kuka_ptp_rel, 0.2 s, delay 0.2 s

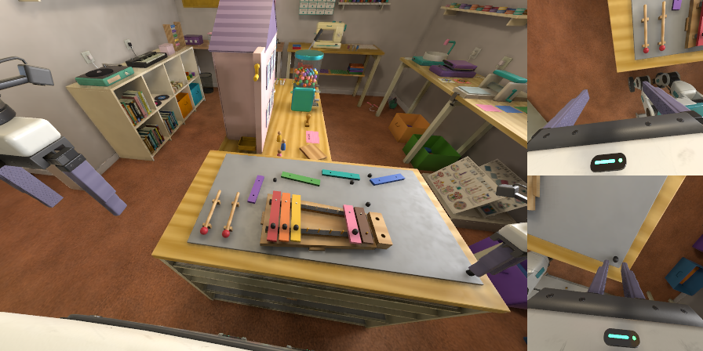R joints 101 84 -117 95 -91 82 -3, 354 -522 54, -13 -4 -99, 25 -97 0, 30. L joints 128 88 -100 128 109 -110 43, 293 373 259, 0 0 -100, 0 -100 0, 128. Torso joints 365. Base. Head 8 47. Camera 149 11 535, 68 9 -73, 13 -99 0

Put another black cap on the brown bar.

R: PTP_REL {A1 -1.98, A2 -0.95, A3 -0.70, A4 -1.17, A5 0.06, A6 -2.69, A7 -0.18}
